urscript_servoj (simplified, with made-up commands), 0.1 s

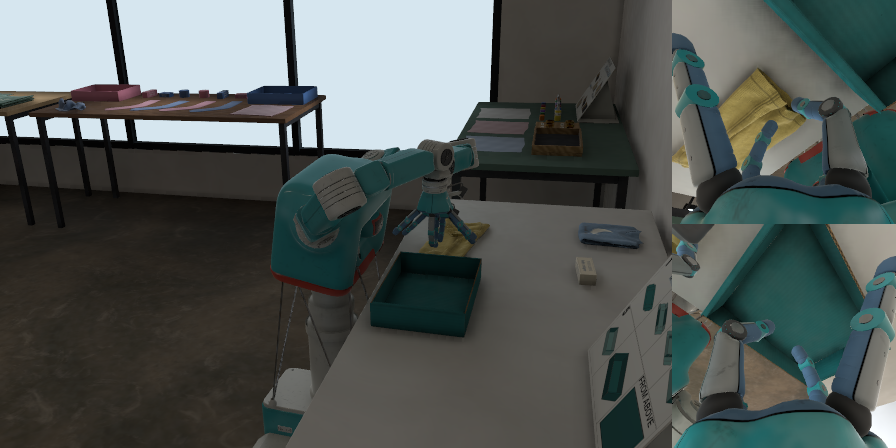R joints 134 81 -93 118 -55 93 -32, 381 -255 143, 0 -1 -100, 6 -100 1, 32, tips 0 -23 123, 97 0 108, 0 23 123, -96 0 109. L joints 116 14 -65 86 -76 98 3, 359 -94 72, 0 0 -100, -9 -100 0, 27, tips 0 20 123, 96 0 109, 0 -20 123, -95 0 110. Torso joints 221. Base. Camera 699 -1791 781, -33 88 -35, 94 34 -4
right: servoj([2.3340, 1.4158, -1.6161, 2.0543, -0.9546, 1.6224, -0.5518])
right: rq_move(191)
right: set_thumb([0.000, -0.023, 0.123])
right: set_index([0.097, 0.000, 0.108])
right: set_middle([0.000, 0.023, 0.123])
right: set_ring([-0.096, 0.000, 0.109])
left: servoj([2.0267, 0.2506, -1.1289, 1.4931, -1.3279, 1.7122, 0.0450])
left: rq_move(201)
left: set_thumb([0.000, 0.020, 0.123])
left: set_index([0.096, 0.000, 0.109])
left: set_middle([0.000, -0.020, 0.123])
left: set_ring([-0.095, 0.000, 0.110])
set_torso([0.221])
set_base([0.000, 0.000, 0.0000])

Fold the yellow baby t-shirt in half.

right: rq_move(190)
right: set_middle([0.000, 0.022, 0.123])
left: servoj([2.0245, 0.2530, -1.1298, 1.4994, -1.3288, 1.7110, 0.0470])
left: rq_move(197)
left: set_thumb([0.000, 0.022, 0.123])
left: set_middle([0.000, -0.022, 0.123])
left: set_ring([-0.096, 0.000, 0.109])
set_base([0.000, 0.000, -0.0003])
